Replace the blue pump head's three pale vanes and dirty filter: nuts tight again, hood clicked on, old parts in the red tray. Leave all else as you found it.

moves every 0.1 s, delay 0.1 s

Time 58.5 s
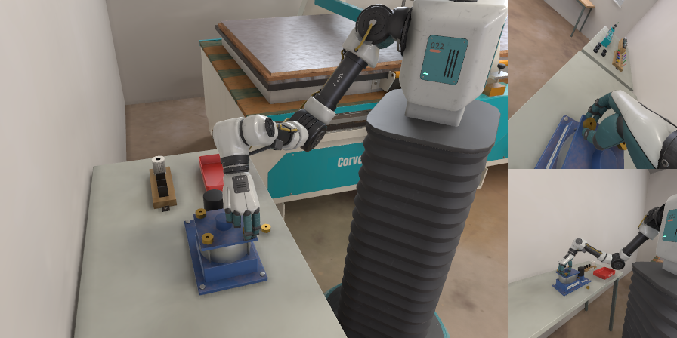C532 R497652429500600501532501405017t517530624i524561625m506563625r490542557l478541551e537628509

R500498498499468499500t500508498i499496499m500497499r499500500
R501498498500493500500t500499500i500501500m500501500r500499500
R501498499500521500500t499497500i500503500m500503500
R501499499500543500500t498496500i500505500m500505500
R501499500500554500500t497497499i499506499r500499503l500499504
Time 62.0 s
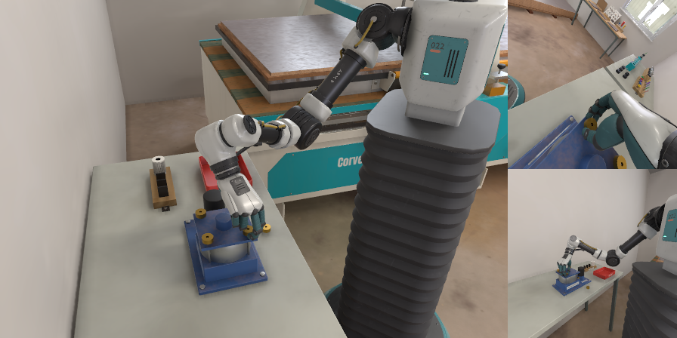C532 R497652429500600501564500423017t518530624i523562625m506563625r490542557l478541552e532622502

R499498498500526500500t499497500i499503500m500504500
R500498499500546500500t498496499i499505500m500505500
R501498500500554500500m500503500
R502498500500555500500
R502498500500553501500t499499500i501501500r500498502l500500502
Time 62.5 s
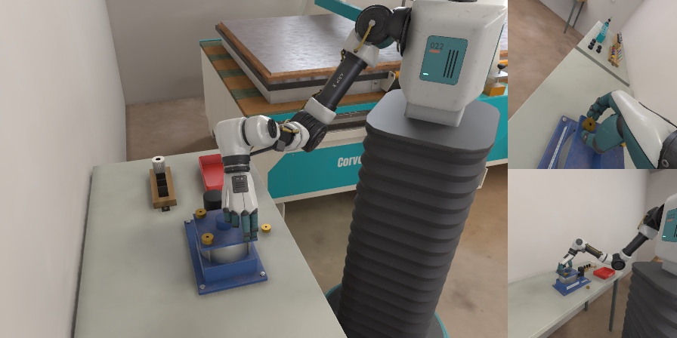C532 R496652429501600501505501400028t517525624i523567625m506568625r490542557l478541552e538628510

R502499500500552501500i501501500m500501500r500497503l500500503
R501499499500552500500t499500500r500499506l500499503
R501499500501551500500t499501500i500501500
R501499500501552500500t499501501m500500501r500500503l500500502
R501500500502555500500r500500502l501500502
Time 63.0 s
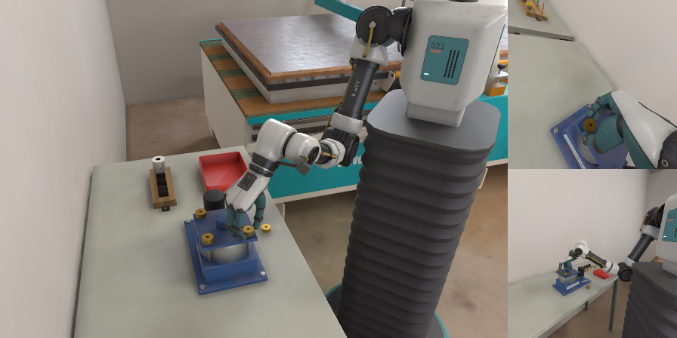C532 R496651429501600499420500439029t516524624i523568625m506569625r490540562l478540555e560636501

R501499500502556500500r500500502
R502499499502555501500t499503500i500497500m500496500r500500503l501499503
R502499499501556501500t499506500i500496500m500494500
R501498499501555500500i500496500m500494500
R501498500501538500500t500505500i500496500m500499499l500500501
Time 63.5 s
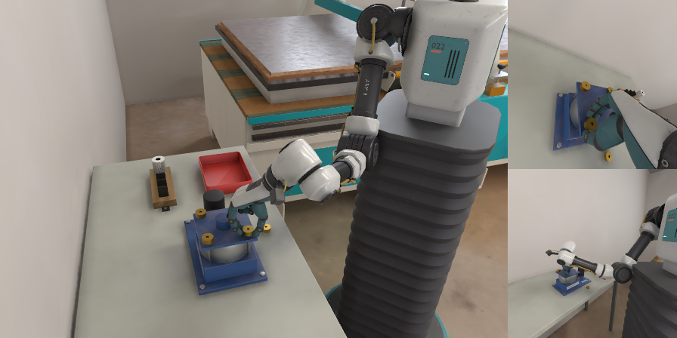C532 R496652428500600499407500537022t515528625i523565625m506565626r490540566l479539559e569630481

R502498501501514500500t501500500i500496500
R502498501500484500500t501510497i500497499m499493497r500501499
R502498501500459500500t503523492i499492497m499486495r500500497l500500498
R502498501500447500500t503533486i498487495m499482493l501500497
R501498501500445500500t502533486i498487495r500500497
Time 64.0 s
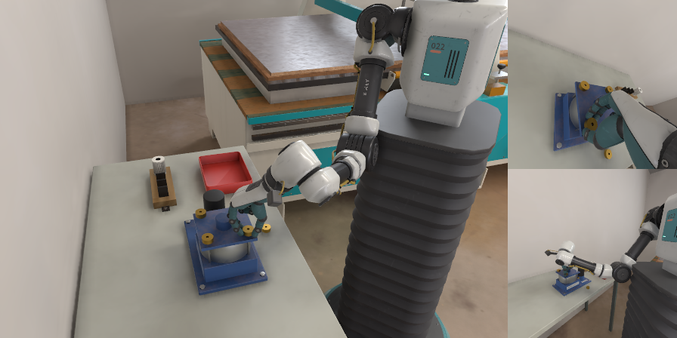C532 R496652428501600500402501522017t517531624i523562625m506564625r490540564l479539558e568629480

R501498501500444500500t500532486i498486495r500500497l501501497
R500498501500444501500r500500497
R500498500499446501500t499531486r500500497l500500498
R500498500499447500500t498532486i498488495r500500497l500500498
R499498500499448500500
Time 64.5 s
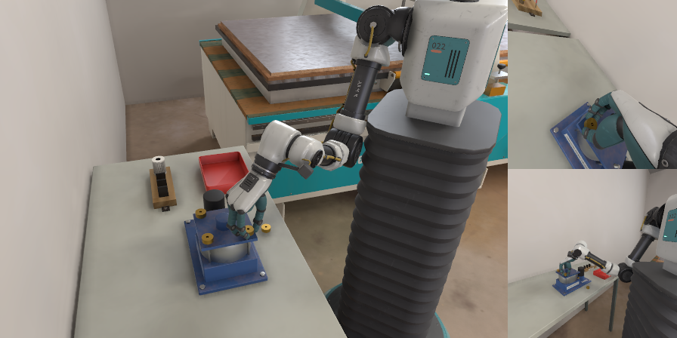C532 R497652429500600501430500429015t518531624i524561624m506563625r490540560l479540554e562636499

R499498500500449500500t497531487m500485494r500501498l500501498
R499498499500448500500t497530487i498489496m500486494l500501498
R499498499500446499500
R499498499499445499500t496529488i498490496r499501499l500501499
R498498498499444499500l500501499
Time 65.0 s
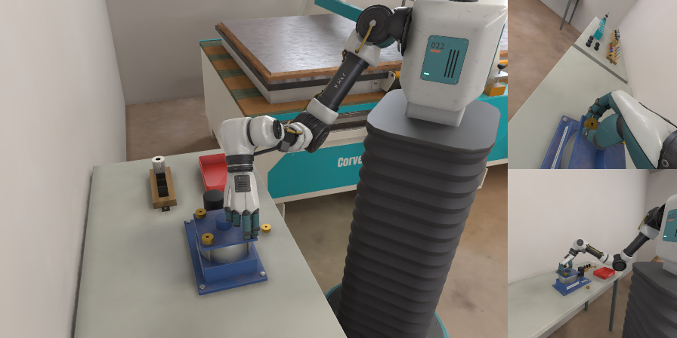C532 R497652429499600501521501402016t518531624i524561624m506563625r491541557l479541552e539629510

R499497498499455499500t497516495i499494498m500492497
R499497497500477499500t500501500i500499500m500499500r501499501l500499500
Rt500498500i500502500m500502500
R500498498500500500500t499497500i500504500m500504500
Rt497495499i500506500m500506500r500500502l501500501
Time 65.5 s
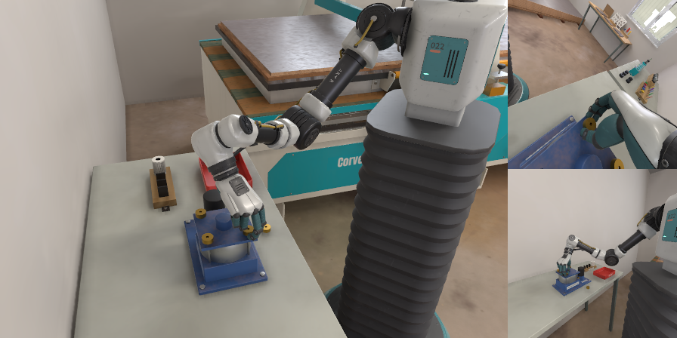C532 R496652429500600500566500425021t520528625i524563625m506564626r491540558l478541551e531621500

Rt496496499i500506500m500504500l500500502
Rt495497500i500503501r499501504l500499505
Rt498500500r499500504l500499503
hold
R502497502r500500502l500500502
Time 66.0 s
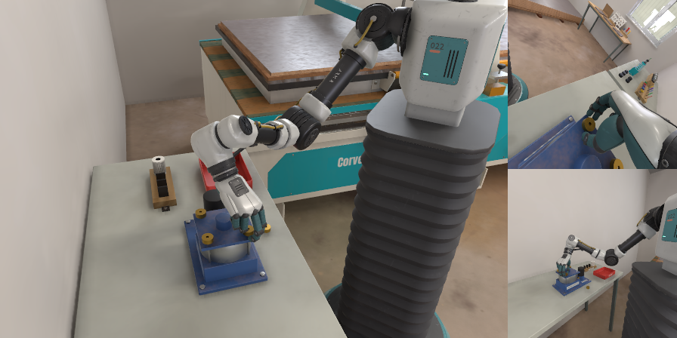C532 R496652428500600500566500425030t515524624i524569626m506569626r490541562l478540556e531621500

R502497503r500500502
R502498502r500500502
Rr500500502l501500502
hold
Rr500500501
R502498500500514500500l500500501
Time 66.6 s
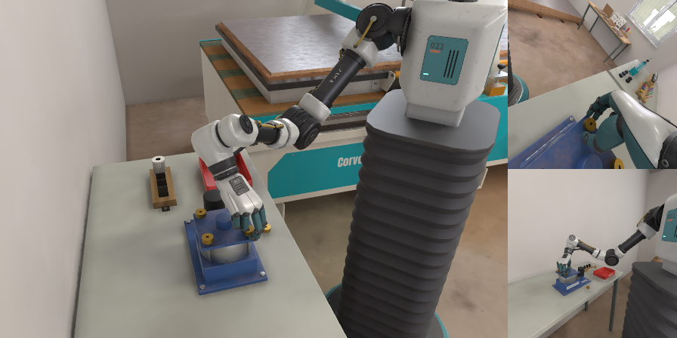C532 R497652429500600500566500425030t515524624i524569626m506569626r490541566l479540559e531621500

R502498500500536500500
R502499501500550500500
R502498501500554501500
R502498500500554501500
R501498499499552501500
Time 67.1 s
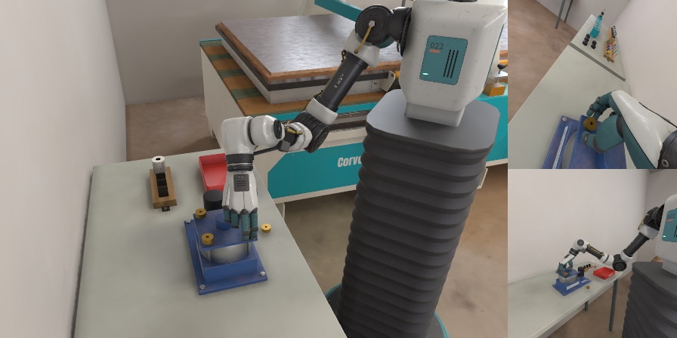C532 R497652429500600501496501400030t515524624i524569626m506569626r490540566l478539559e540630511

R501499499500551500500
R501499499501551500500
R501499500501552501500
R501499500501553501500
R502499499501555500500
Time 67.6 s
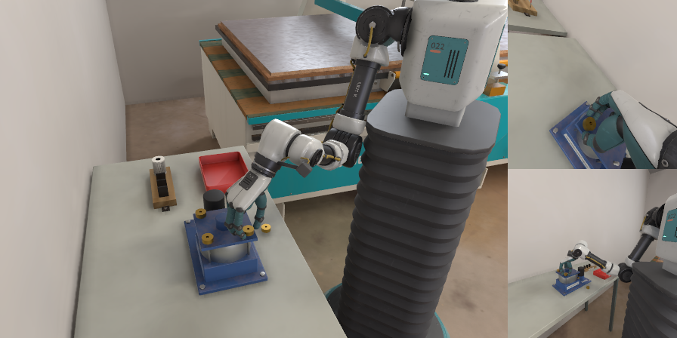C532 R496652429501600499411500455030t515524624i524569626m506569626r490540566l478539559e566636495

R502499499501555500500
R501499499502556500500t500505500i500494500m500495500
R501498499502556500500
R501497499501549501500i500494500m500494500
R502497500501528501500t500504500i500499499m500499499
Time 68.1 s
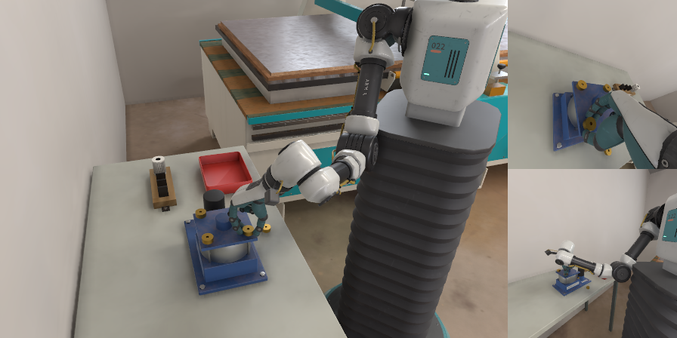C532 R496652429500600499410501544022t515528624i524565626m506565626r490540566l478539559e568629479

R502498501501502500500t501508498i499495498m500496498
R502498501500473499500t503520494i498490497m500491496r500500497l501500498
R502498501500453499500t503523491i498487496m500489495
R502498501500445500500t502523492i498487496r500500497l501500497
R501498500500444501500t502525490i497485495m499488495r500500497
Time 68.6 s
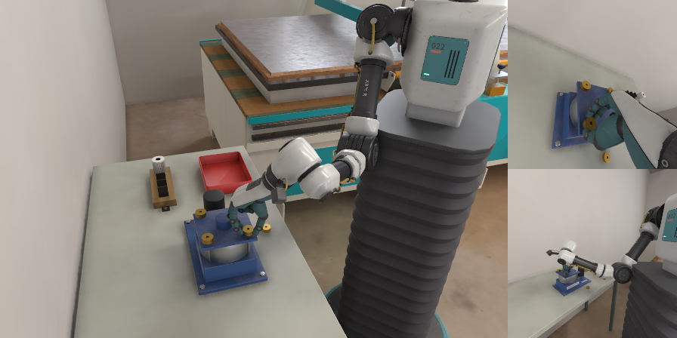C532 R497652429501600500401501514018t516531624i524564625m506563625r490540563l479540558e569630481

R501498500499444501500t501527489i497483494m499487494l500500498
R501498500499445500500t502530487i497482494m499486494r500500497l500500498
R501497500500446500500l500500498
R501497500500447500500r500501497l500501498
R501498499499449500500t501529487i497483493l500501498
